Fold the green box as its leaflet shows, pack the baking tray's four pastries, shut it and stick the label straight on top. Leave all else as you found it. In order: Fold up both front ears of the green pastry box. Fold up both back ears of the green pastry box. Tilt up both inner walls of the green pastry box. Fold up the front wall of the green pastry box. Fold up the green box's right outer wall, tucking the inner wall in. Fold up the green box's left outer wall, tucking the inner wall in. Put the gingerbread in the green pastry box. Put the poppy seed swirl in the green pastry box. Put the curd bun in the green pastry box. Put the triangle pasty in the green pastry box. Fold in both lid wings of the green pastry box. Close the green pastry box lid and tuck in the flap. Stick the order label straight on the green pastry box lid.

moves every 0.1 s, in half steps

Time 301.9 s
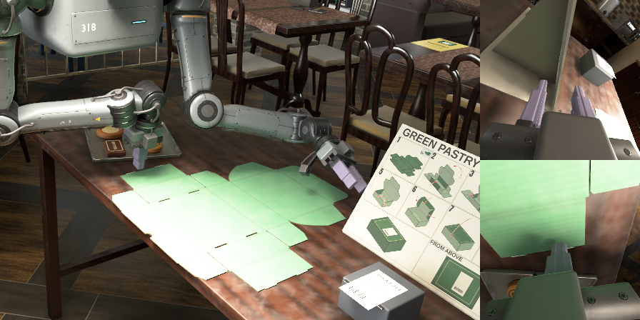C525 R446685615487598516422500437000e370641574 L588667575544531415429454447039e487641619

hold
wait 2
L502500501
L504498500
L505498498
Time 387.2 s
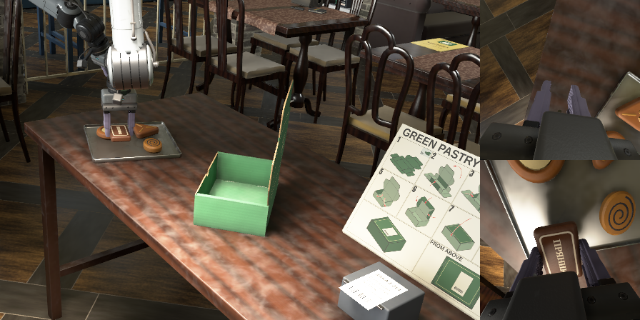C525 R429675646500600500595500530056e448599562 L410666731532589531570500429028e313574720

R566452438498510499500
R569462435498512499500
R570476433500512500500
R574486430500514500500
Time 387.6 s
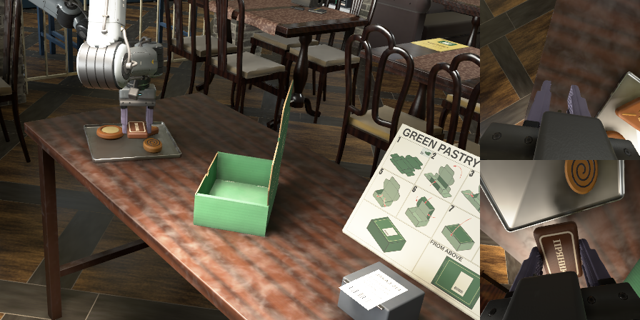C525 R444667632500600500598500521056e436594547 L410666731532589531570500429028e313574720

R576494431498514499500
R576500431498514499500
R576500431501514498500
R576500429501514498500e452498513
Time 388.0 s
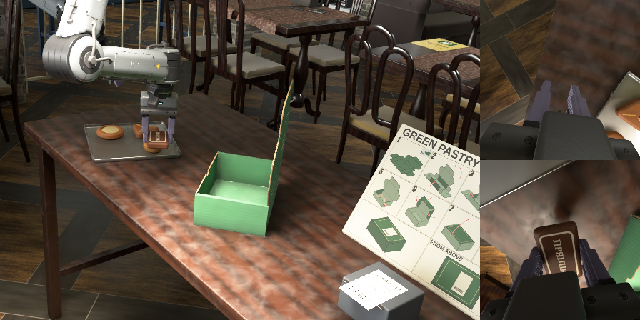C525 R461666616500600501599500511056e422590543 L410666731532589531570500429028e313574720

R579500428498514499500e456508537
R578500430498514499500e462514553
R576498431498514499500
R578498430498514499500e485526586
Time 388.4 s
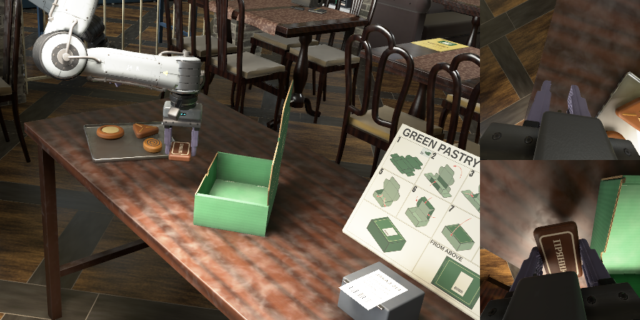C525 R478666600500600500600500500056e414593554 L410666731532589531570500429028e313574720

R580498431500514500500e497530602
R577500432500514500500e515528606
R576500431498514499500e534524593
R572498434498512499500e546518567
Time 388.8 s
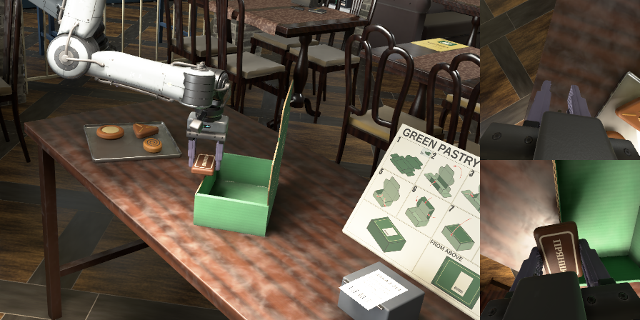C525 R494666584500600500599500489056e417599577 L410666731532589531570500429028e313574720

R562496447498510499500e548512540
R549496461498508499500e539508516
R528498478
hold
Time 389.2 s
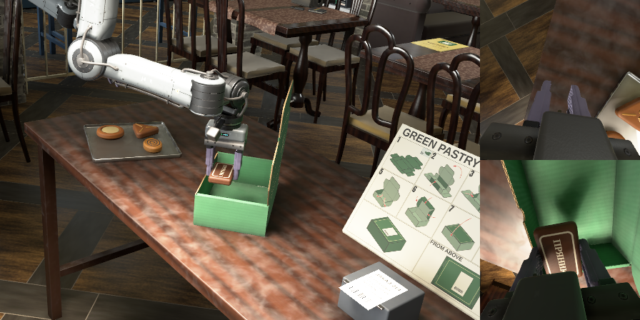C525 R504666575500600500599500484056e425601583 L410666731532589531570500429028e313574720

hold
hold
R502498501
hold
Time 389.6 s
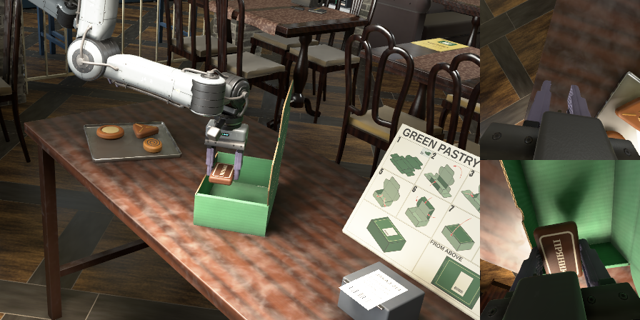C525 R504666575500600500599500484056e425601582 L410666731532589531570500429028e313574720

R501510503
R501528503500502500500
R500546500500504500500
R500562500
